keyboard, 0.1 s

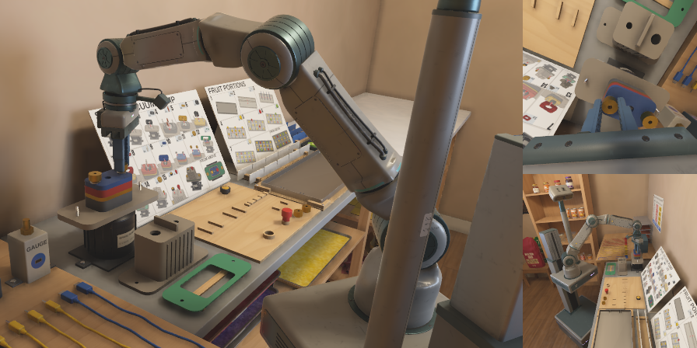R -267 365 958, 0 100 0, -2 0 -100, 24. Base. Camera 563, 3 35 93, 100 -9 0

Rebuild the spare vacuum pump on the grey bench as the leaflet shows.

> z15
